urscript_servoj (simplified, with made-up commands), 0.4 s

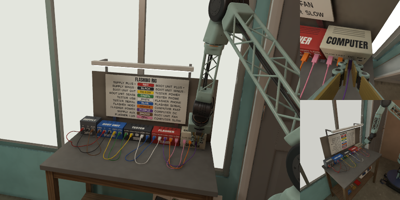R joints 63 47 125 34 -28 -7, 311 -739 70, 0 -57 -82, -100 0 0, 12. Torso joints 149. Camera 386 554 694, 16 -95 -28, -98 -18 4
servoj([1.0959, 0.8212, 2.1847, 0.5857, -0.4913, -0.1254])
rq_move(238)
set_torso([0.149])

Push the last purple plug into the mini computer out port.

servoj([1.1046, 0.8286, 2.1594, 0.5929, -0.4837, -0.1427])
rq_move(255)
